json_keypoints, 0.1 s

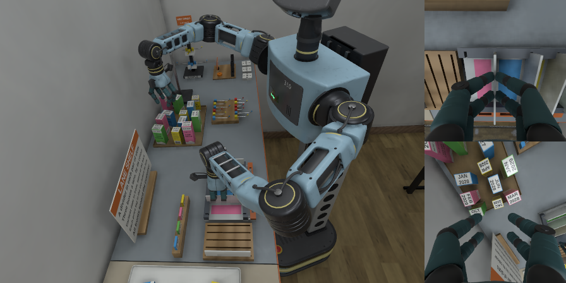R 480 -335 1056, 0 0 -100, -68 73 0, 41, tips 19 -29 131, 19 29 131, -19 29 131, -19 -29 131. L 394 82 869, 0 1 -100, -37 -93 -1, 0, tips 19 6 130, 19 -7 130, -19 -7 130, -19 6 130. Base. Camera 490 596 1656, -14 -70 -70, -95 30 -12
{"right": {"points": [479.6, -335.0, 1176.0, 500.6, -357.5, 1056.0, 458.8, -312.3, 1056.0], "thumb": [18.6, -29.0, 131.4], "index": [18.6, 28.6, 130.9], "middle": [-18.6, 28.7, 130.9], "ring": [-18.6, -28.6, 130.9]}, "left": {"points": [393.6, 80.6, 988.7, 390.3, 72.3, 868.6, 397.7, 90.9, 868.8], "thumb": [18.5, 6.0, 130.0], "index": [18.6, -7.3, 130.5], "middle": [-18.6, -7.2, 129.9], "ring": [-18.6, 6.1, 130.0]}, "base": [0.0, 0.0, 0.000]}

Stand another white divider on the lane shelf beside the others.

{"right": {"points": [479.3, -334.6, 1176.3, 500.5, -357.4, 1056.3, 458.5, -311.9, 1056.3], "thumb": [18.6, -29.3, 131.4], "index": [18.6, 29.2, 131.5], "middle": [-18.6, 29.2, 131.5], "ring": [-18.6, -29.2, 131.6]}, "left": {"points": [392.1, 81.5, 979.2, 389.3, 72.9, 859.1, 396.7, 91.7, 859.3], "thumb": [18.5, -16.9, 115.8], "index": [18.6, 27.5, 103.7], "middle": [-18.6, 26.5, 104.2], "ring": [-18.6, -27.7, 105.4]}, "base": [0.1, 0.1, 0.000]}
